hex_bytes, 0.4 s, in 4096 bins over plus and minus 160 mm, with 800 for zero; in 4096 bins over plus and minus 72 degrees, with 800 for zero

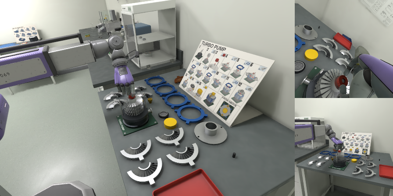R -111 371 606, 1 100 0, 27 0 -96, 6, tips 14 28 106, 20 65 105, 7 33 70, -8 29 65, -17 31 57. Base. Camera 516, -6 54 84, 99 11 0

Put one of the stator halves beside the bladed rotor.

800800800800800800CE981A7B77EF7E586A7FD8008198A27F380D85D7ED80985C800800800
